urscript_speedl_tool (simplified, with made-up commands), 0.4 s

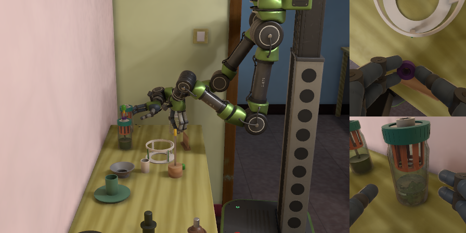R -194 748 2127, -70 21 -68, -69 0 72, 75, tips 0 -46 145, 12 45 147, -12 46 146. L 13 708 1837, 3 100 -5, -60 6 80, 14, tips 0 16 145, 12 -15 147, -12 -15 146. Camera 823, 0 33 94, 100 0 0

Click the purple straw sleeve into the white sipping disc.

right: speedl(in_tool([0.000, 0.000, 0.000, 0.00, 0.00, 0.00]), a=5)
right: rq_move(103)
right: set_thumb([0.000, 0.000, 0.000])
right: set_index([0.000, 0.000, 0.000])
right: set_middle([0.000, 0.000, 0.000])
left: speedl(in_tool([0.024, 0.203, -0.122, 0.00, -0.01, -0.09]), a=5)
left: rq_move(255)
left: set_thumb([0.000, 0.000, 0.000])
left: set_index([0.000, 0.000, 0.000])
left: set_middle([0.000, 0.000, 0.000])
